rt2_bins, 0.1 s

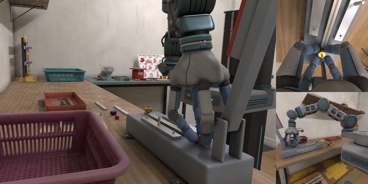R 521 369 86, -9 13 -99, -76 63 15, 25, tips 0 -22 158, 22 0 157, 0 22 157, -22 0 158. Camera 871 663 230, -54 -83 -15, -84 54 3

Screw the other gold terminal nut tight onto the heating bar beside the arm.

0 128 128 128 128 128 128 230 128 130 128 126 128 128 128 126 128 130 128 128
